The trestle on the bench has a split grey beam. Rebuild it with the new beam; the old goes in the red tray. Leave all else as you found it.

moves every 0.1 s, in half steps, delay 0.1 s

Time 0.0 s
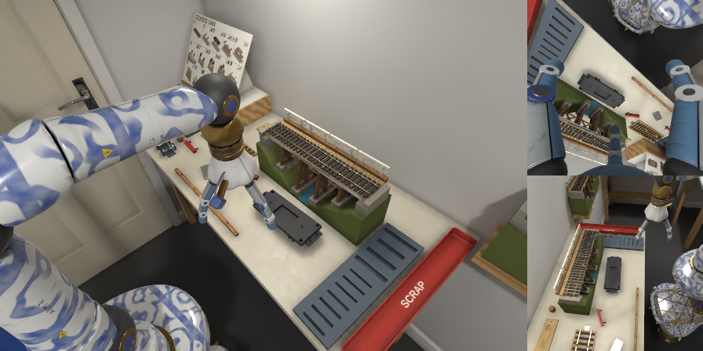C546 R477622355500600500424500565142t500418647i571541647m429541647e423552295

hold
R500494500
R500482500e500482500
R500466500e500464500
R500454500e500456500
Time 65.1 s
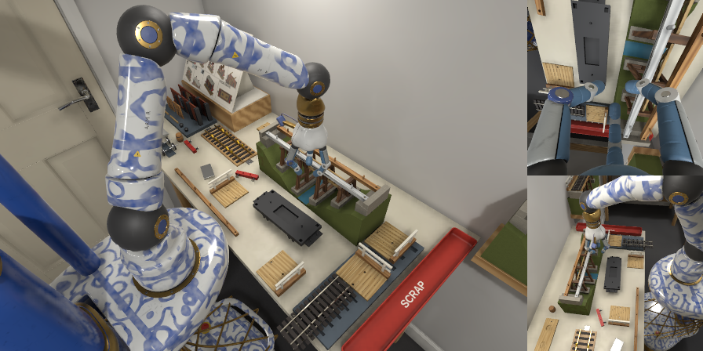C546 R518644405497600498592504538035t500474647i522512646m478512646e450547387

R516488560503466500500
R514492551503470500500
R511500537501478499500
R507508521500488500500
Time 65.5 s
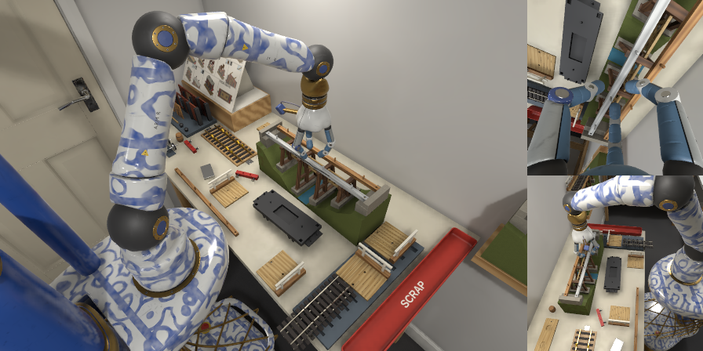C546 R522642417497600498580504560035t500474647i522512646m478512646e453551390

R503506509500494500500
hold
hold
R500510500500500503500
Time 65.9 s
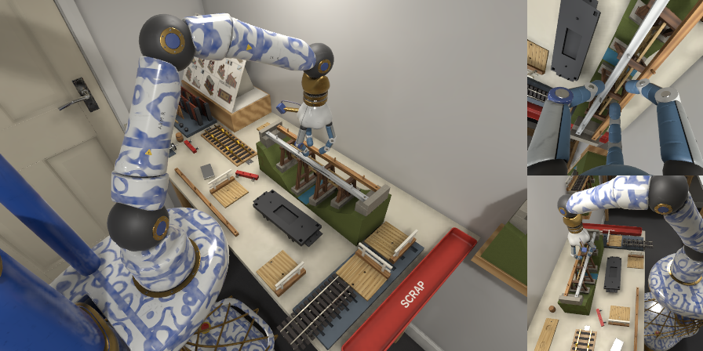C546 R522643419497600497577504563035t500474647i522512646m478512646e454552391

R500524500497500506500
R500538500
R500548500
R499540499
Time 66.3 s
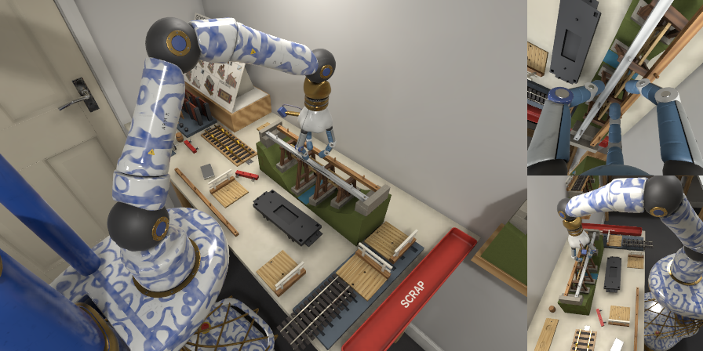C546 R522649419495600496577507563035t500474647i522512646m478512646e457555394

R499526499
hold
R500502500
R500500500t500503500i498499500m502499500
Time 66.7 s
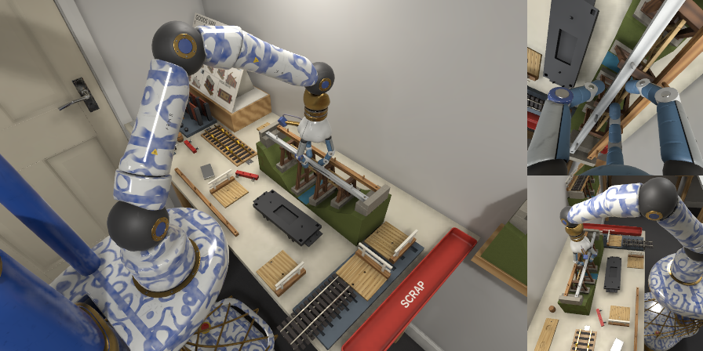C546 R522654419495600496577507563035t500474647i522512646m478512646e457556395

Rt500509500i493496500m507496500
Rt500512500i490494500m510494500
Rt500503499i496498499m504498499
Rt500507496i491495495m509495495
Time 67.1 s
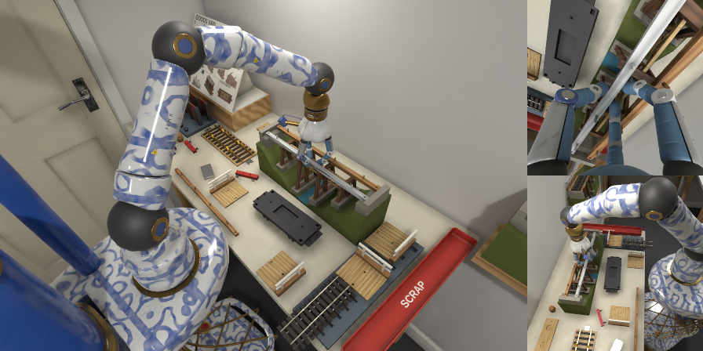C546 R522654419495600496577507563021t500482647i517509647m483509647e457556395

R500500500t500513493i486491491m514492491
Rt500516492i484490490m516490490
Ri490491494m509491494
Rt500517491i494490495
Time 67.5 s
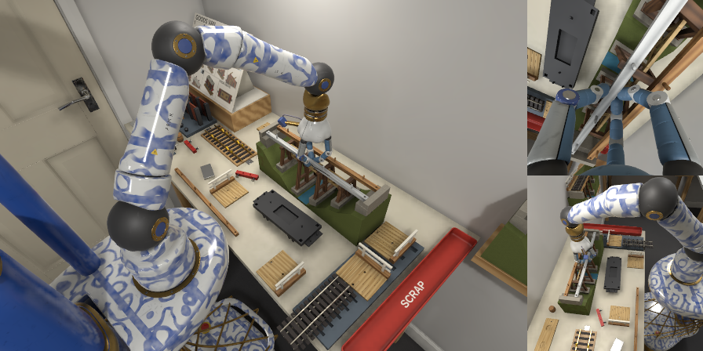C546 R522654419495600496577507563008t500483646i507507642m494507642e457556395

Rt500517492i495490496m509491494
Rm510491493
R500496500t500516492i496489496m509490493
R500486500
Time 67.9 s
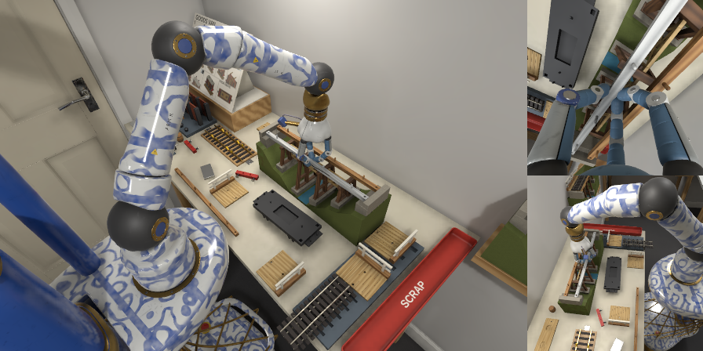C546 R522654419495600496577507563008t500484646i507507643m494507642e457556395

R500476500
R500468500i497488495m509489492
R500464497499502501500e490494496
R507468485499508501500
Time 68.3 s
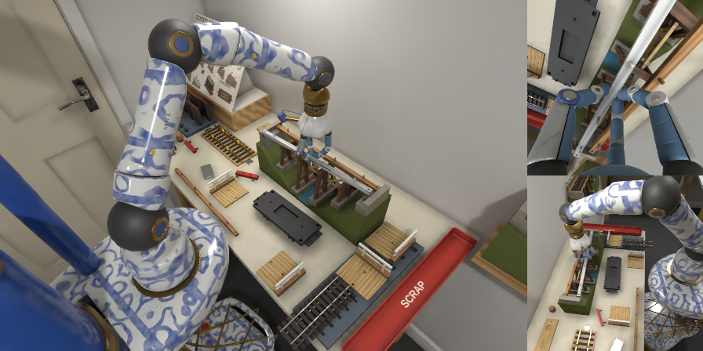C546 R522648419495600496577507563008t500483646i508506643m495507642e455554393

R517476472500514500500i497488496m507488493
R530482454500524500500
R539488440500532500500
R543492433499534501500
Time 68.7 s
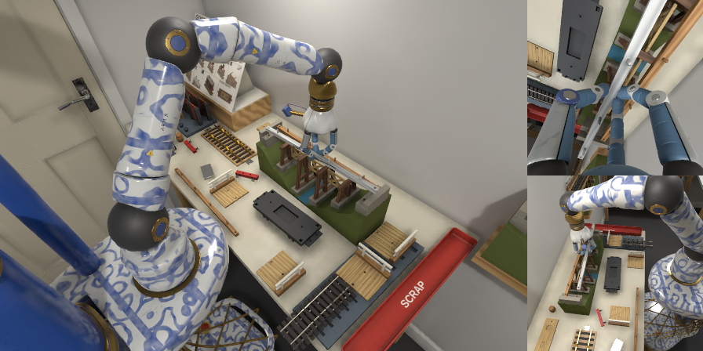C546 R527643411494600497585507551008t500483646i509506644m496507642e458553390

R543494430500536503500m506487493
R542498431500536500500
R542498431500536500500i498489496
R542498431500536500500e534514492
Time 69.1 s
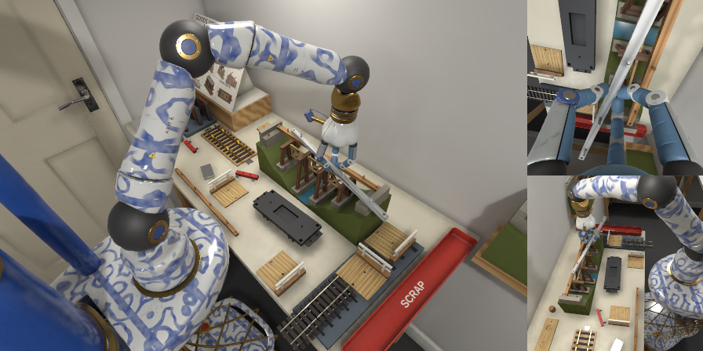C546 R536643396492600499596508526008t500483646i509505644m496507642e466554387

R543500430500536500500i498489497m505486493
R542500431500536500500
R543500430500536500500
R542502431499536501500
